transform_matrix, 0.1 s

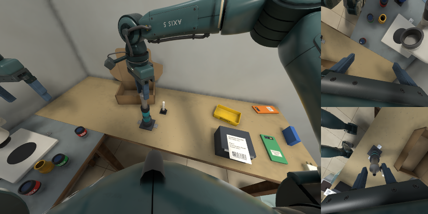R 451 49 213, -1 0 -100, 84 54 0, 42. L 408 431 243, 0 0 -100, 0 100 0, 110. Base. Head -3 46. Camera 110 -4 480, 70 -3 -72, -5 -100 0
right matrix: -0.541 0.841 -0.007 0.451 0.841 0.541 0.004 0.049 0.007 -0.004 -1.000 0.213; gripper: 0.042
left matrix: -1.000 0.000 0.000 0.408 0.000 1.000 0.001 0.431 0.000 0.001 -1.000 0.243; gripper: 0.110
base: 0.000 0.000 0.000
head: -0.049 0.798

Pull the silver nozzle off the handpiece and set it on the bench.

right matrix: -0.540 0.841 -0.006 0.449 0.841 0.540 0.005 0.049 0.008 -0.003 -1.000 0.204
